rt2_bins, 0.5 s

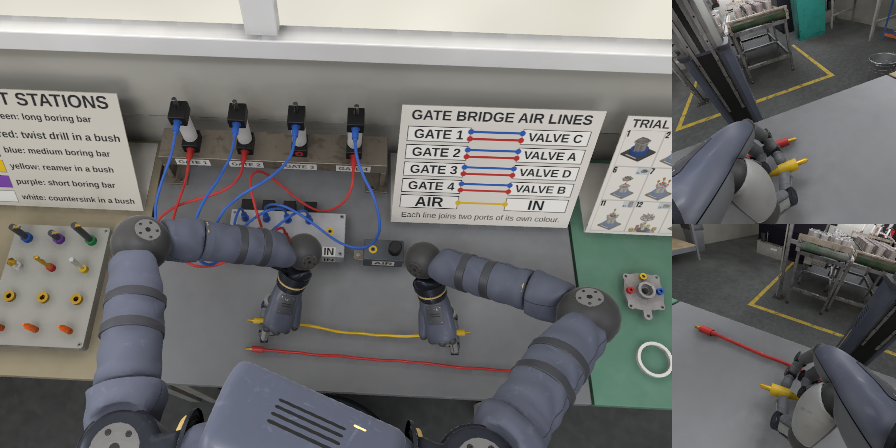R 341 -291 25, 0 -41 -91, -100 0 0, 2, tips 18 34 106, 20 57 108, 7 45 63, -10 41 57, -22 42 51. L 345 129 24, 0 41 -91, 100 1 0, 2, tips 18 -34 106, 19 -57 107, 7 -45 63, -10 -42 56, -22 -41 51. Base. Camera 82 -48 1191, 40 2 -92, 5 -100 0

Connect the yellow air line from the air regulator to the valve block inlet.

0 140 137 152 158 103 96 255 128 128 128 128 128 128 128 128 128 128 129 127 128 128 128 87 116 180 98 105 156 255 128 127 127 128 128 128 128 128 128 128 128 128 128 128 128 128 128 128
